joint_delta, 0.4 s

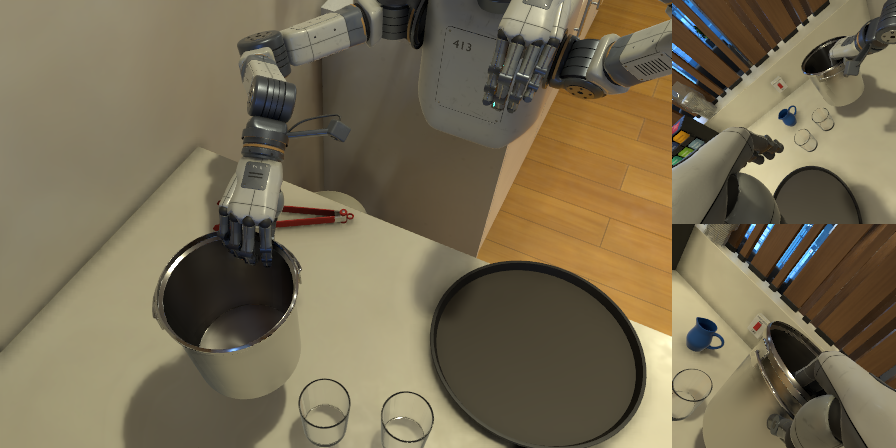R joints 86 36 -62 80 60 -63 24, 630 -123 280, 30 10 -95, 90 29 31, 0, tips 18 38 123, 23 53 125, 4 50 123, -12 49 121, -27 55 109. L joints 148 37 -81 100 111 -107 67, 322 97 470, 0 0 -100, -100 0 0, 96, tips 15 12 123, 21 -106 124, 4 -106 125, -13 -107 122, -28 -104 102. Torso joints 610. Camera 1076 233 1032, -56 -30 -77, -47 88 0

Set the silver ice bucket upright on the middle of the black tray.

R487488502630528488519500t495524489i496484493m500497499r500497498l498498500 L501500502501504497501500
